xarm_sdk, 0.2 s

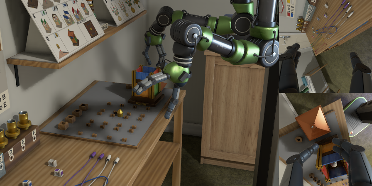R 410 -319 165, -4 7 -100, -78 62 7, 36, tips 0 -27 146, 12 26 147, -12 26 147. L 461 419 272, 65 29 -71, -65 -29 -71, 126, tips 0 75 145, 12 -74 147, -12 -74 147. Base. Camera 544 1637 790, -3 -93 -37, -100 3 0
right.set_servo_cartesian([409.9, -318.7, 165.1, 175.8, 1.4, -128.2])
right.set_gripper_position(241)
right.move_thumb(0.0, -26.9, 145.8)
right.move_index(11.5, 25.9, 147.0)
right.move_middle(-11.5, 26.0, 146.8)
left.set_servo_cartesian([461.3, 418.9, 272.1, -135.1, -0.1, -66.0])
left.set_gripper_position(850)
left.move_thumb(0.0, 75.2, 145.4)
left.move_index(11.5, -74.1, 146.5)
left.move_middle(-11.5, -74.1, 146.5)
base.move(0.0, 0.0, 0.0)

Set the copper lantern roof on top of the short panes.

right.set_servo_cartesian([412.1, -363.0, 119.9, 179.0, 0.3, -137.7])
right.set_gripper_position(242)
right.move_index(11.5, 26.0, 146.9)
right.move_middle(-11.5, 26.1, 146.8)
left.set_servo_cartesian([461.2, 419.1, 272.1, -135.2, -0.1, -66.0])
